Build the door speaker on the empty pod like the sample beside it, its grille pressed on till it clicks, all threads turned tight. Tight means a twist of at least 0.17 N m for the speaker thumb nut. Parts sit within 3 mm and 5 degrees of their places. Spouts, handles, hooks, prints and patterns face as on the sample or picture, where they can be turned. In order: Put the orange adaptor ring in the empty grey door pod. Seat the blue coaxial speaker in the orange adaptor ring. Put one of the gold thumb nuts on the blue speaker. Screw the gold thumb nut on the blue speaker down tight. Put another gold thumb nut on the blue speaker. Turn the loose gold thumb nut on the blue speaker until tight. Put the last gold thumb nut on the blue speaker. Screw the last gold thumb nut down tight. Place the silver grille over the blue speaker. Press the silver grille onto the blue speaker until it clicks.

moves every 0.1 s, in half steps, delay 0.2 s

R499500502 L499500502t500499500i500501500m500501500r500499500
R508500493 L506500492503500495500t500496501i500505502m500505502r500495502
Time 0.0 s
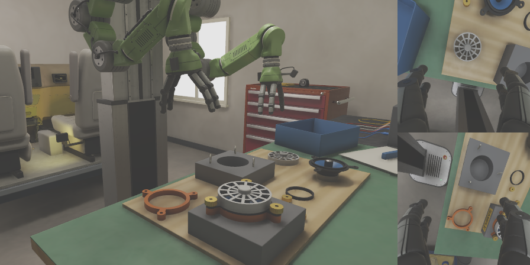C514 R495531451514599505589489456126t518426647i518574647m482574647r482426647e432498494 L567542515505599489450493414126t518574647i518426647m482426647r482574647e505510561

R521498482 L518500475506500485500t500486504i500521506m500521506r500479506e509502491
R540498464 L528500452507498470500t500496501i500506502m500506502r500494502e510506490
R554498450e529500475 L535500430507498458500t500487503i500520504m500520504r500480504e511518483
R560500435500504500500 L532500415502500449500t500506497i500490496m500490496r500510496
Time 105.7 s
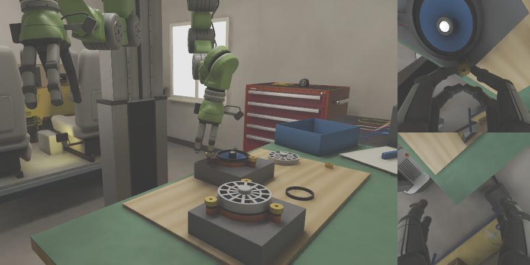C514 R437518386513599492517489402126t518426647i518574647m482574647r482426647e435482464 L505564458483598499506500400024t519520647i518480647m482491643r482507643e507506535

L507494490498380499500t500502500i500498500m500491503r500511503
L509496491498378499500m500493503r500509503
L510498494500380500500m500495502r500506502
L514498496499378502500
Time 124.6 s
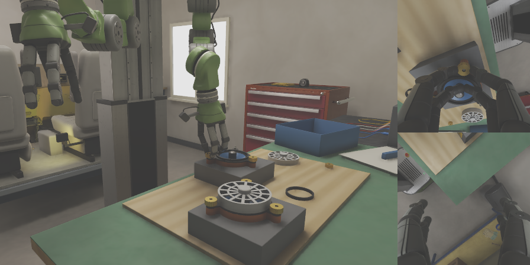C514 R437518386513599491517489402126t518426647i518574647m482574647r482426647e435483464 L514565459517599504480499598018t519517647i518483646m482494642r482506642e504499535

L494500490500620500500
L491500491500620500500
L489500492500620500500
L487500495500620500500
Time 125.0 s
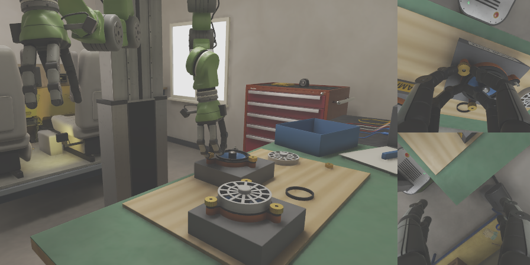C514 R437518386513599492517489402126t518426647i518574647m482574647r482426647e435483464 L513565456514599490560499580018t519517647i518483646m482494642r482506642e504503540

L485500499499620502500
L486500501499622502500
L486500504498620499500
L486500509498620499500
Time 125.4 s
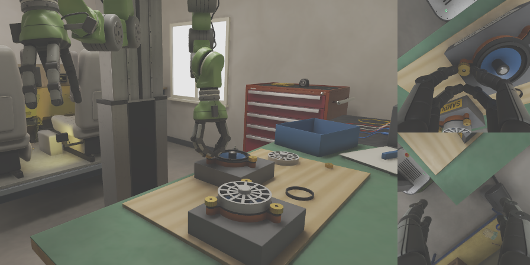C514 R437518386513599491517489402126t518426647i518574647m482574647r482426647e435483464 L510565454501599483600500507018t519517647i518483646m482494642r482506642e505505542

L487500511500620500500
L489500512500620500500
L491500516500620500500
L495500518500622500500
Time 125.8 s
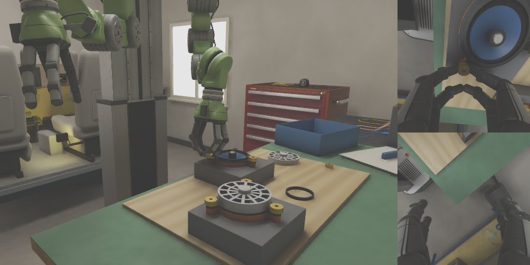C514 R437518386513599491517489402126t518426647i518574647m482574647r482426647e435483464 L507565455488599488571500430018t518517647i518483646m482494642r482506642e506506539

L498500517500614500500
L499500511500574500500
hold
hold
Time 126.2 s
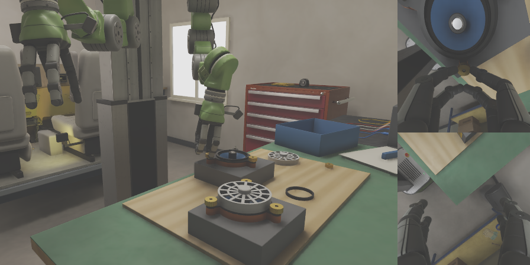C514 R437518386513599491517489402126t518426647i518574647m482574647r482426647e435483464 L506565458483599500498500400018t518517647i518483646m482494642r482506642e507506535

hold
L500500504500506500500t500493498i500509497m500503499r500497499
L500500504500510500500t500499500i500501500m500501500r500499500
L501498503500498500500t500501500i500499500m500499500r500501500e500506500
